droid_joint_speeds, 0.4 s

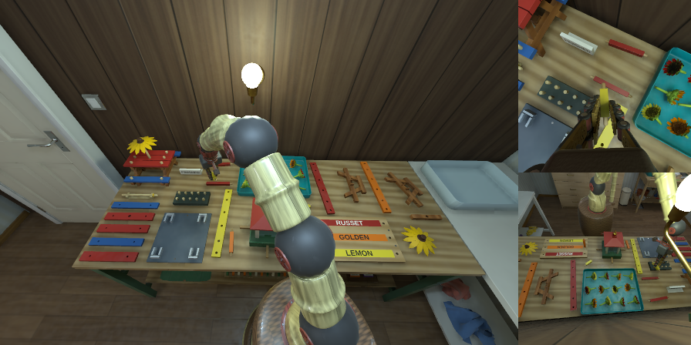R joints -12 35 13 82 -2 34 5, 764 150 163, 27 4 -96, 14 -99 0, 17. Torso joints 233. Base. Camera 54 166 923, 62 -24 -74, -35 -94 0

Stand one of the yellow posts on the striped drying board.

[0.18, -0.31, 0.00, 0.27, 0.00, 0.38, 0.34, 0.95, 0.000, 0.000, 0.000, 0.000]
